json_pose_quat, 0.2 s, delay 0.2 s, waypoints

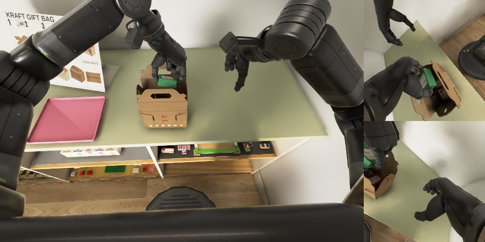R 431 -173 1053, 0 0 -100, 100 10 0, 70, tips 15 4 124, 21 89 125, 4 90 125, -12 90 121, -27 92 108. L 440 25 1040, 1 23 -97, 1 97 23, 33, tips 15 -13 124, 15 -78 125, 6 -45 63, -10 -43 56, -22 -42 51. Base. Head -2 57. Camera 75 -3 1389, 52 -2 -85, -4 -100 0
{"right": {"position": [0.431, -0.173, 1.053], "rotation": [0.001, -0.672, -0.740, -0.001], "gripper": 0.070, "thumb": [0.015, 0.004, 0.124], "index": [0.021, 0.089, 0.125], "middle": [0.004, 0.090, 0.125], "ring": [-0.012, 0.090, 0.121], "little": [-0.027, 0.092, 0.108]}, "left": {"position": [0.440, 0.025, 1.040], "rotation": [0.002, 0.006, 0.993, 0.114], "gripper": 0.033, "thumb": [0.015, -0.013, 0.124], "index": [0.015, -0.078, 0.125], "middle": [0.006, -0.045, 0.063], "ring": [-0.010, -0.043, 0.056], "little": [-0.022, -0.042, 0.051]}, "base": [0.000, 0.000, 0.000], "head": [-0.040, 0.993]}

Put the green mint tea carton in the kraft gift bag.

{"right": {"rotation": [0.002, -0.672, -0.741, -0.001], "gripper": 0.069, "thumb": [0.015, 0.005, 0.124], "index": [0.021, 0.088, 0.125], "ring": [-0.012, 0.089, 0.121]}, "left": {"position": [0.440, 0.025, 0.989], "rotation": [0.003, 0.006, 0.993, 0.114], "gripper": 0.019, "thumb": [0.015, -0.026, 0.123], "index": [0.016, -0.065, 0.123], "middle": [0.006, -0.044, 0.063], "little": [-0.021, -0.042, 0.051]}, "base": [0.000, 0.000, -0.001]}
